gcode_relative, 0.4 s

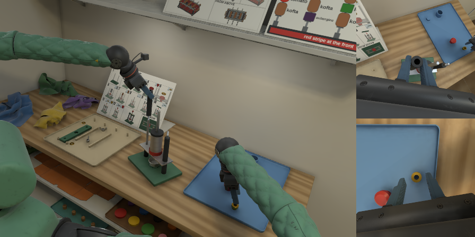R 471 -646 68, -5 -34 -94, -99 14 1, 44. L 685 -243 334, 33 -56 -76, -86 -50 0, 21. Base. Camera -399 -463 843, 87 7 -48, 14 -98 11

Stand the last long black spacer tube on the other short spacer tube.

T2 G91 G1 X0.2 Y-0.5 Z-33.7 A0.0 B0.0 C0.0 S14.9
